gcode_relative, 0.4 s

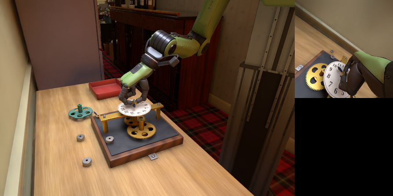R 439 -297 114, 2 -2 -100, 91 -42 3, 4, tips 18 33 106, 18 59 108, 6 45 63, -10 42 56. Base. Camera 848 127 430, -67 -59 -44, -67 75 1

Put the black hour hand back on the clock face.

G91 G1 X0.1 Y0.0 Z-10.8 A-0.1 B-0.2 C1.6 S0.0
